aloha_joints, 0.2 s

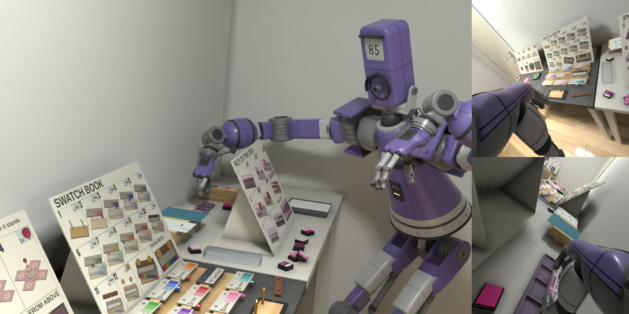R joints 95 69 -68 75 110 -59 -50, 556 -397 49, 0 0 -100, 70 71 0, 29, tips 16 16 107, 16 78 108, 6 44 74, -10 40 66. L joints 53 95 9 121 91 -82 32, 428 363 293, 0 0 -100, -100 0 0, 96, tips 15 12 123, 21 -106 124, 4 -106 125, -13 -107 122. Torso joints 361. Base. Camera 1490 1409 625, -49 -85 -21, -87 49 8
[0.928, 1.658, 0.151, 2.107, 1.586, -1.431, 0.553, 1.00, 0.015, 0.012, 0.123, 0.021, -0.106, 0.124, 0.004, -0.106, 0.125, -0.013, -0.107, 0.122, 1.660, 1.205, -1.189, 1.303, 1.914, -1.025, -0.877, 0.30, 0.016, 0.016, 0.107, 0.016, 0.078, 0.108, 0.006, 0.044, 0.074, -0.010, 0.040, 0.066, 0.361, 0.000, 0.000, 0.000]

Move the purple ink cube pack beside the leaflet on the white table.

[0.929, 1.656, 0.151, 2.107, 1.585, -1.432, 0.553, 1.00, 0.015, 0.012, 0.123, 0.021, -0.106, 0.124, 0.004, -0.106, 0.125, -0.013, -0.107, 0.122, 1.616, 1.192, -1.188, 1.284, 1.919, -0.985, -0.905, 0.31, 0.016, 0.016, 0.107, 0.016, 0.078, 0.108, 0.006, 0.044, 0.074, -0.010, 0.040, 0.066, 0.361, 0.000, 0.000, 0.000]
